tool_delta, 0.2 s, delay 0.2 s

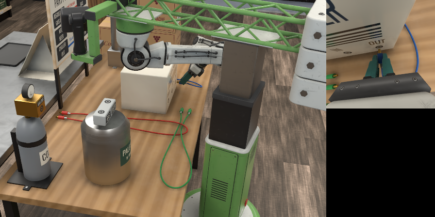R 131 951 1866, -56 82 11, 20 0 98, 15. Base. Camera 1016, 1 52 86, 100 -3 0

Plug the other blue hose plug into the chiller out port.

R511501508500500500485 B500500500
